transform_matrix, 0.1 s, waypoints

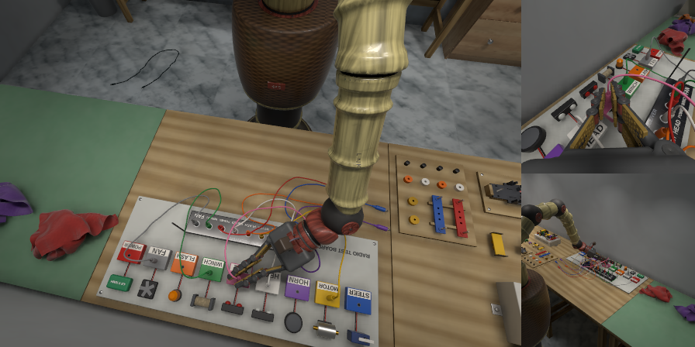R 811 12 65, 54 -68 -49, -77 -63 2, 11. Base. Camera 817 70 680, -41 -9 -91, -18 98 -1
matrix: 0.323 -0.774 0.545 0.811 -0.363 -0.633 -0.684 0.012 0.874 0.023 -0.486 0.065; gripper: 0.011
base: 0.000 0.000 0.000

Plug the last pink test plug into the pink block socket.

matrix: 0.331 -0.770 0.545 0.809 -0.374 -0.637 -0.674 0.014 0.866 0.019 -0.499 0.062; gripper: 0.000
base: 0.000 0.000 -0.001
